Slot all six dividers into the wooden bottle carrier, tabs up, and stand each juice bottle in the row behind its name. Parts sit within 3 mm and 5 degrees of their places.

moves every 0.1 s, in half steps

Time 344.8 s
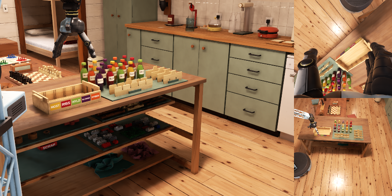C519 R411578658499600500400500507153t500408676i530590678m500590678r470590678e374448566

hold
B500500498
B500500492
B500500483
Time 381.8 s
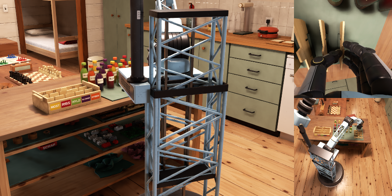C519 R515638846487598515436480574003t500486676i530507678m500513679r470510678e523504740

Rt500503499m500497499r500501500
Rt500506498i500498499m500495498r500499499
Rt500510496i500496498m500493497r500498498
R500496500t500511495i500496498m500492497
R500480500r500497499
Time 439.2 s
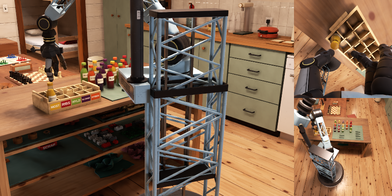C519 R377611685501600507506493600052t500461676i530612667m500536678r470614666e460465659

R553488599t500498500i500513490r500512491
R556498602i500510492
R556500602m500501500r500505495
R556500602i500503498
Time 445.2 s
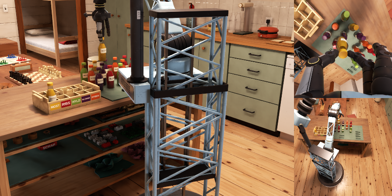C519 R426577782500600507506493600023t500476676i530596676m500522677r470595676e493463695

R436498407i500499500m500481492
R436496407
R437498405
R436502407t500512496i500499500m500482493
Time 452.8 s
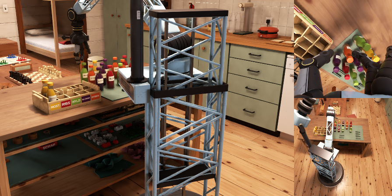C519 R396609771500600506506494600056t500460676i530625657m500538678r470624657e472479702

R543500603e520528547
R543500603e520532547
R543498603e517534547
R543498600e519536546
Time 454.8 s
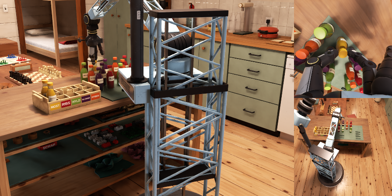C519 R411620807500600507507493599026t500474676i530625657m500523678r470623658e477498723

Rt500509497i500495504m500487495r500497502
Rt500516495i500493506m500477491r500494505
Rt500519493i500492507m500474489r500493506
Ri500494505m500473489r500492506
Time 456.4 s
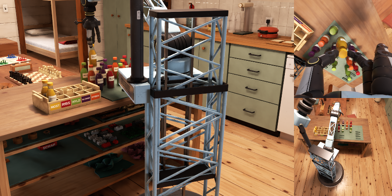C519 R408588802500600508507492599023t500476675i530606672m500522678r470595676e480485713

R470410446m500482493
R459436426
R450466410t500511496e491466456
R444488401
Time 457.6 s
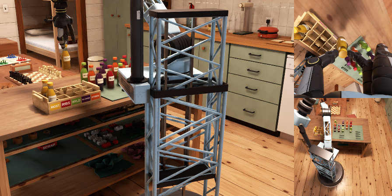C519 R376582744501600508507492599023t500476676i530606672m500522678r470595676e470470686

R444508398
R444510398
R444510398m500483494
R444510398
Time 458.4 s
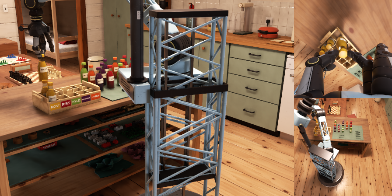C519 R354589704500600507506493600023t500476676i530606672m500522678r470595676e457472672

R474552453
R491548481
R501530499
hold
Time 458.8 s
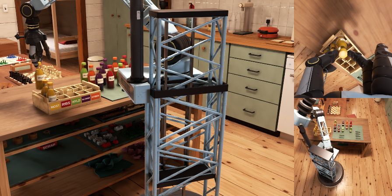C519 R351598700500600507506493600023t500476676i530606672m500522678r470595676e451476671

hold
Rm500484494
hold
R501498501
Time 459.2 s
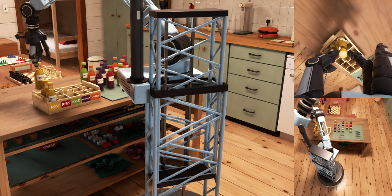C519 R351598700500600507506493600023t500476676i530606672m500522678r470595676e452475671

hold
R503496503
hold
hold
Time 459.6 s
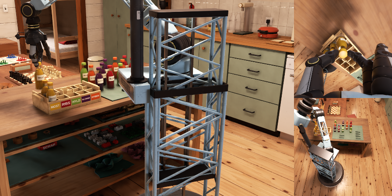C519 R351598700500600507506493600023t500476676i530606672m500522678r470595676e452475671

hold
R500508500
R499522501
R499538501
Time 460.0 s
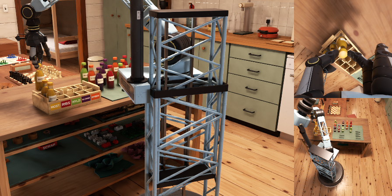C519 R351601700500600507506493600023t500476676i530606672m500522678r470595676e451476671

R499546501
R501552499
R500552500
R501548499
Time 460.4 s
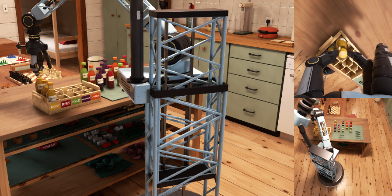C519 R351612700500600507506493600023t500476676i530606672m500522678r470595676e447481672

R501542499
R501530499
R500522500
R501512501
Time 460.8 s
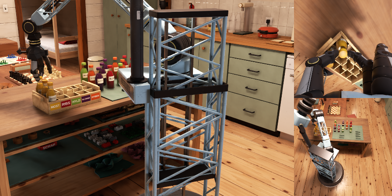C519 R351619700500600507506493600023t500476676i530606672m500522678r470595676e444484673

R503506500
R501502499
R500500500
hold
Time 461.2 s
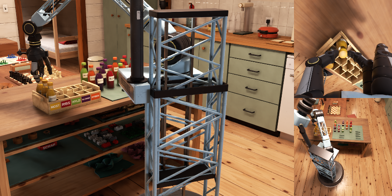C519 R351619700500600507506493600023t500476675i530606672m500522678r470595676e444484673

hold
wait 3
R501506499t500508497i500501499m500487495
R500510497t500503499i500501500m500496499
Rt500499500m500501500
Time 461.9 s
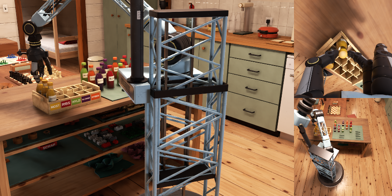C519 R351620700500600507506493600023t500476675i530604673m500522678r470595676e444484673

R500508500i500502499
Rt500499500m500501500
R501498501t500499500i500499501
R503476500t500497500i500499500m500503500
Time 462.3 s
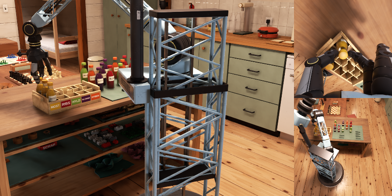C519 R351621700500600507506493600027t500474676i530607671m500524678r470595676e443485673

R507456504t500492500i500506496m500507500r500510495
R528446520t500488500i500507495m500510500r500516491e535468508
R551452542t500488500i500516488m500511500r500517491e548462518
R574470562i500510492m500508500r500516490e553462524
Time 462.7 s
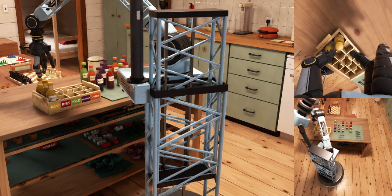C519 R356611704500600507506493600046t500464676i530610669m500533678r470608669e450478674

R582488568i500508493m500505500r500513491e552468528
R586498570i500506495r500511491e550474529
R585500571e549478528
R586498570e547480527
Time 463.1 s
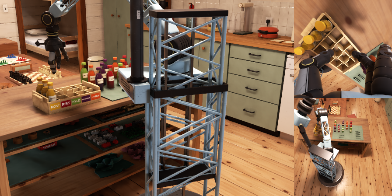C519 R373610718500600507506493600055t500460676i530614666m500538678r470622659e461472680

R586498570i500513489r500502498e547480527
R588498571e547482527
R586500573i500510491e547486527
R586498573i500503497e546488525
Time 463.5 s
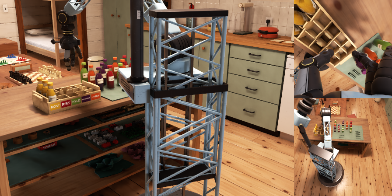C519 R391609733500600507506493600055t500460676i530625657m500538678r470624657e471468685

R586500570500502497500e545488526
R585498571
R585498571501500499500
R585498571
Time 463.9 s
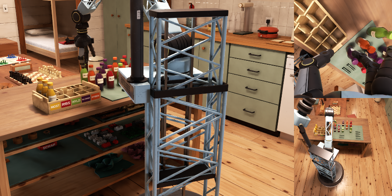C519 R408609748500600507507493600055t500460676i530625657m500538678r470624657e481466691

R586498570
R588500571
R588500571
R585498568
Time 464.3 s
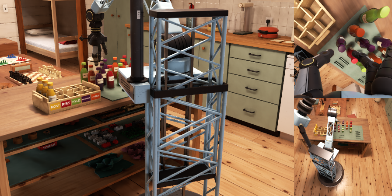C519 R426609762500600507506493600055t500460676i530625657m500538678r470624657e490465696

R578498564
R562498554
R546500539
R525500520
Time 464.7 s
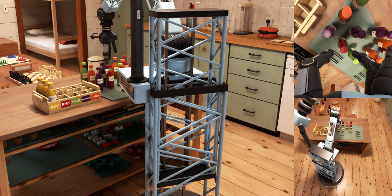C519 R439609774500600507507493600055t500460676i530625657m500538678r470624657e496466700

hold
hold
hold
hold
hold
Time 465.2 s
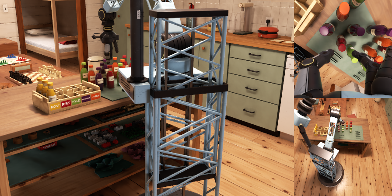C519 R440609774500600507507493600055t500460676i530625657m500538678r470624657e496466700

R499500499
hold
hold
hold
R501514499t500503500m500496500
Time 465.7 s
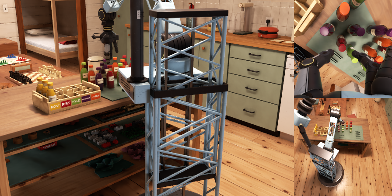C519 R440609774500600507507493599055t500460676i530625657m500538678r470624657e496466700

R501528499t500507500m500493500
R500542500t500510500m500490500e495520521
R500544500t500512500m500489500
R500536500t500512500m500488500
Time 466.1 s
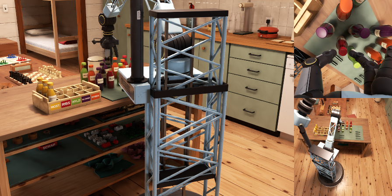C519 R440617774501600507507493600034t500470676i530625657m500527678r470624657e495469704

R501524499t500502500m500496499
R500512500500500500500t500508498i500496504m500486496r500496503
Rt500501500i500500501m500500499r500501500
hold
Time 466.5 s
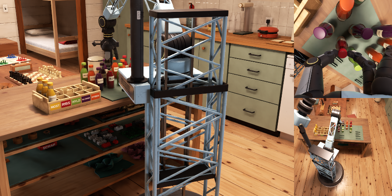C519 R440620774501600507507493600026t500474675i530624658m500523677r470624658e494471705

Rt500507498i500499500m500491497r500499501
Rt500514495i500496504m500477492r500493506
Rt500519492i500493506m500468486
Ri500492506m500471487r500492506
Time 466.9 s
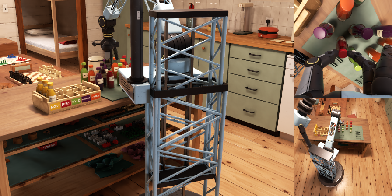C519 R440620774501600507507493600022t500475675i530618663m500521677r470619662e494471705

Rt500519493i500492506m500472488r500492506
Rt500518493i500493505r500492506
R500496500i500493505m500473488r500492505
R501484499i500494504m500473489r500492505
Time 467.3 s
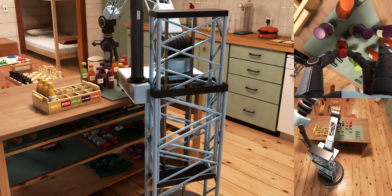C519 R440620774501600507507493600022t500476675i530609669m500521677r470609669e494471705

R500464497t500517494i500495503r500492505
R497434494i500498501r500492505
R495410491i500498501m500474489r500492505
R492396486i500497502m500475489r500494503
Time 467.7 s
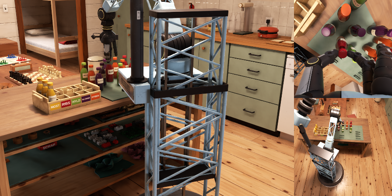C519 R439606773500600508507492599022t500475675i530605672m500521677r470600674e497465699

R489390480t500516494m500476490
R485390476
R479392470m500477490r500498501
R470406457i500501499r500497501
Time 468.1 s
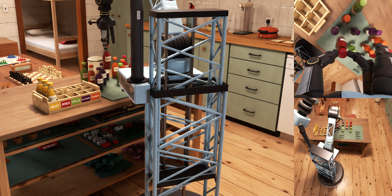C519 R437586768500600508507492599022t500475675i530603673m500521677r470597675e501457688

R460426438
R449458421t500515495i500501499m500477491
R443484411i500498501
R438500407
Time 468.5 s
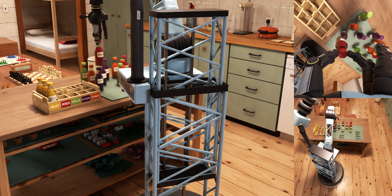C519 R425577751501600508507492599023t500475675i530603673m500521677r470594676e500452678

R438504407
R440508405i500497501m500478491
R441512407
R440514408e481500485
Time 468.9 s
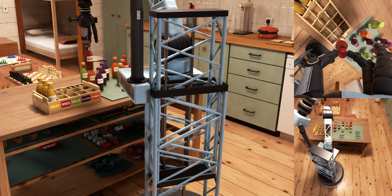C519 R413579732501600508507492599023t500475675i530599675m500521677r470594676e496451671

R438514407499500501500t500514495i500497501m500479491
R440514405i500496502
R440514405i500496502
R441512407
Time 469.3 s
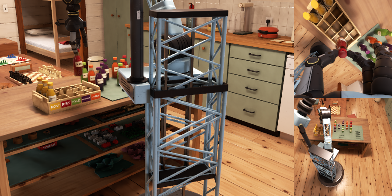C519 R400582712501600507507493599023t500475675i530595676m500521677r470594676e491452668

R441512407
R441512407
R440516408
R447530418
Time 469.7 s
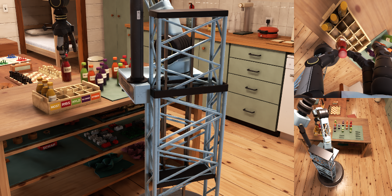C519 R388586694501600507507493599023t500475675i530595677m500521677r470594676e483453664

R458546433
R475552460
R490548484
R499528499
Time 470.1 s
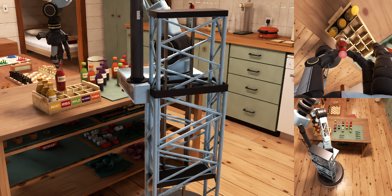C519 R384597686501600507507493600023t500475675i530595677m500521677r470594676e475457664

hold
hold
hold
hold
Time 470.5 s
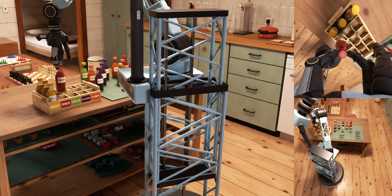C519 R384597686501600507507493600023t500475675i530595677m500521677r470594676e474458665

hold
R501508501
R503522503
R503538503
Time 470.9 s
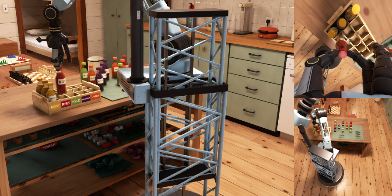C519 R384600687501600507507493600023t500475675i530595677m500521677r470594676e473459665

R501546501
R500552500
R500554500
R501550499
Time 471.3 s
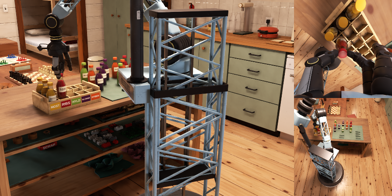C519 R384612687501600507507493600023t500475675i530595677m500521677r470594676e467463668

R503542500
R501532499
R500522500
R500514500
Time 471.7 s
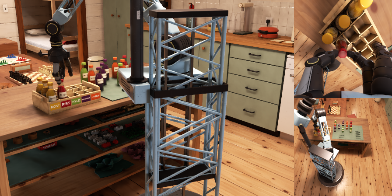C519 R384618687501600507507493600023t500475675i530595677m500521677r470594676e463466669

R501508501
hold
R500500500
hold
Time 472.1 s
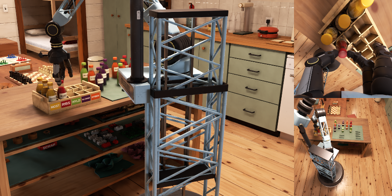C519 R384619687501600507507493600023t500475675i530595677m500521677r470594676e462466669

hold
hold
R503504500t500507498m500489496
R503508500t500501500m500499500
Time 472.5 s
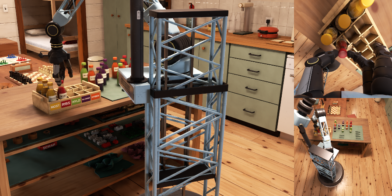C519 R384620687501600507507493600023t500475675i530595677m500521677r470594676e462466669

R503508500t500499500m500501500
Rt500499500e500504508
R503504500t500499500m500500499
R503496500t500499500m500501500
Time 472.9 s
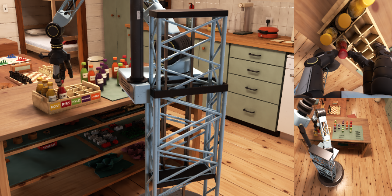C519 R384621687501600507507493600027t500473676i530595677m500523677r470594676e462467670

R503476500t500495500i500502499m500505500r500502499
R504456507t500490500i500516491m500511500r500515492
R516446534t500487500i500519489m500512500r500520489
R530452563i500519488m500511500r500522486
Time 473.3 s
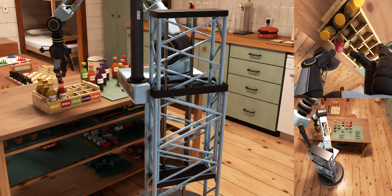C519 R385613689500600507507493600043t500465676i530606671m500532677r470606671e467464670

R542472590t500494500i500516489r500516489
R547490599i500512491r500511491
R549498603i500508493r500507494
R549500603
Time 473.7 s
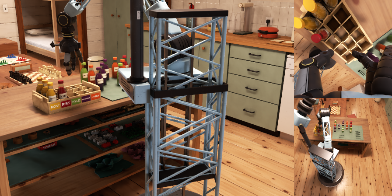C519 R394610709500600507507493600055t500460676i530622659m500538678r470622659e475462676

R550498604i500503497
R550498604r500501499
R547498604i500505496e530508546
R549500603i500505496e529512547
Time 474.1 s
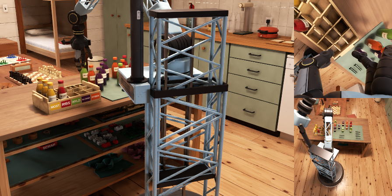C519 R405609733500600507507493600055t500460676i530623659m500538678r470624657e481463685

R549500603e527512546
R549500603i500501499e526514544
R549498603i500501499e526516544
R550498604e526518544
